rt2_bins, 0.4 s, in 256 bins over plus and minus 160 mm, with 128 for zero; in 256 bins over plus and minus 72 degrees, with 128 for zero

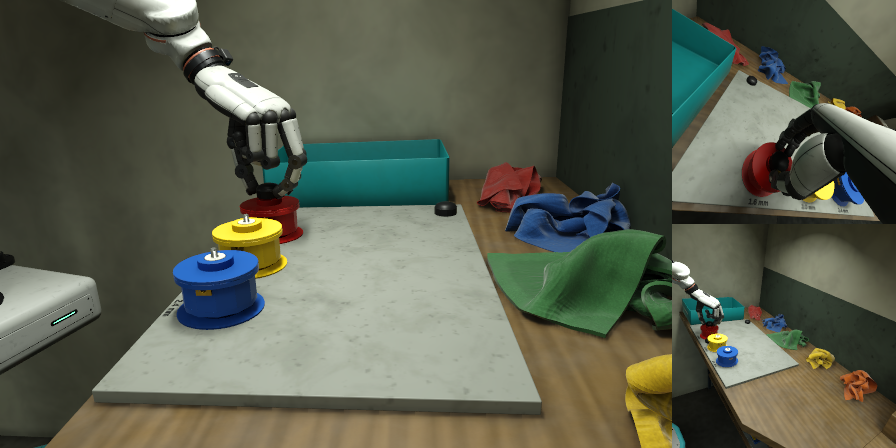R 451 323 903, 0 0 -100, 100 0 0, 37, tips 21 37 177, 34 95 178, 9 94 178, -14 57 94, -30 56 84. Base. Camera 898 -398 1095, -40 87 -30, 92 40 -5

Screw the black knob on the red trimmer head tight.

0 128 128 127 128 128 102 189 128 124 128 128 124 128 128 129 127 128 128 128 128 128 128 128 128 128
